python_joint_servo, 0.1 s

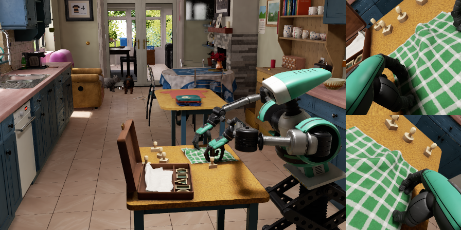R joints 69 113 -62 127 93 -37 14, 447 -387 16, 0 10 -100, 99 13 1, 43, tips 15 17 125, 24 75 125, 6 75 125, -10 40 66, -22 39 59. L joints 110 -5 -94 101 54 -90 107, 425 -198 15, 1 -11 -99, -100 4 -1, 42, tips 15 -18 124, 24 -74 126, 6 -77 125, -10 -40 66, -21 -40 60. Torso joints 121. Base. Camera 881 1632 714, -13 -96 -24, -99 13 0
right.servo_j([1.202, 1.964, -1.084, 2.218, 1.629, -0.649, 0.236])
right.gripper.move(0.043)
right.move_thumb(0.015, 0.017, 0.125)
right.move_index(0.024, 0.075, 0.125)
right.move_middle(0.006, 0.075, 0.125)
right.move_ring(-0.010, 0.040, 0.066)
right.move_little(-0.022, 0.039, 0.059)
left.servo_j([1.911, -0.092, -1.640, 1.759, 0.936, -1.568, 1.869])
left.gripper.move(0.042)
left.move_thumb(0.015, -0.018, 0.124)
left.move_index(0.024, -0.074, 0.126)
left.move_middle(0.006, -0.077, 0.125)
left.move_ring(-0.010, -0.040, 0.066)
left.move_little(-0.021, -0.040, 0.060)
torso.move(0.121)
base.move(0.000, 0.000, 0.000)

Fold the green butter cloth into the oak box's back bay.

right.servo_j([1.199, 1.962, -1.092, 2.213, 1.634, -0.647, 0.229])
right.gripper.move(0.034)
right.move_thumb(0.015, 0.022, 0.125)
right.move_index(0.024, 0.070, 0.125)
right.move_middle(0.006, 0.070, 0.125)
right.move_ring(-0.010, 0.040, 0.065)
right.move_little(-0.021, 0.039, 0.059)
left.servo_j([1.908, -0.094, -1.642, 1.754, 0.939, -1.565, 1.866])
left.gripper.move(0.034)
left.move_thumb(0.015, -0.022, 0.124)
left.move_index(0.024, -0.068, 0.125)
left.move_middle(0.006, -0.072, 0.125)
left.move_ring(-0.010, -0.040, 0.065)
